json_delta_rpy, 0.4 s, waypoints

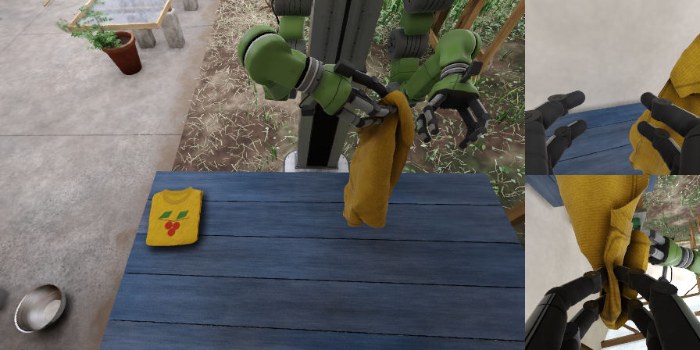R 584 -30 1379, 8 90 -42, -99 11 5, 0, tips 18 -8 148, 18 8 149, -18 8 149, -18 -8 149. L 563 150 1280, 94 -24 -26, -24 -97 0, 60, tips 18 38 147, 18 -38 146, -18 -37 147, -18 38 147. Base. Camera 984 -219 1750, -55 -8 -83, -6 100 -6

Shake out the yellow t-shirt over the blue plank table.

{"right": {"position": {"x": -3.9, "y": -0.4, "z": 0.3}, "rotation": {"roll": -0.7, "pitch": 13.0, "yaw": -6.5}, "thumb": {"thumb_x": 0.1, "thumb_y": 31.6, "thumb_z": -19.9}, "index": {"index_x": 0.0, "index_y": -42.9, "index_z": -30.8}, "middle": {"middle_x": 0.0, "middle_y": -42.8, "middle_z": -30.8}, "ring": {"ring_x": 0.0, "ring_y": 42.8, "ring_z": -30.9}}, "left": {"position": {"x": -0.2, "y": 0.0, "z": 0.1}, "thumb": {"thumb_x": 0.0, "thumb_y": 0.5, "thumb_z": -0.3}, "index": {"index_x": 0.0, "index_y": 0.4, "index_z": 0.0}, "middle": {"middle_x": 0.0, "middle_y": 0.4, "middle_z": 0.1}, "ring": {"ring_x": 0.0, "ring_y": -0.6, "ring_z": 0.2}}, "base": {"forward": 0.0, "left": -0.1, "turn_left": 0.0}}
